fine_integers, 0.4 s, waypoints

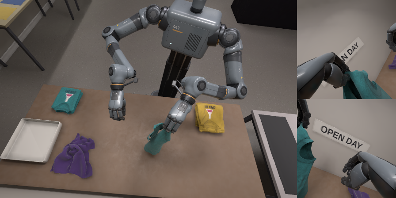R 654 -144 413, 25 30 -92, 94 16 31, 13, tips 17 32 123, 25 61 124, 6 62 124, -14 62 121. L 640 82 486, 45 -7 -89, -88 14 -46, 0, tips 17 -45 121, 24 -58 125, 6 -56 124, -13 -52 121. Base. Camera 877 40 1085, -48 -13 -87, -39 92 7
65423,-14363,41261,19340,23880,6188,1297,1690,3209,12338,2481,6145,12448,560,6167,12435,-1394,6231,12119,64035,8166,48610,-18048,21247,-5086,0,1706,-4489,12053,2450,-5818,12473,560,-5590,12369,-1301,-5200,12111,0,0,0

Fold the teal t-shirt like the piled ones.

64706,-13522,39989,19714,25954,7216,2460,1687,2609,12337,2546,6750,12448,560,6818,12438,-1417,6830,12120,62947,7789,50931,-17163,22124,-5301,0,2013,-6368,11150,2353,-4143,11761,560,-4913,12055,-1309,-5193,12112,-2,0,2
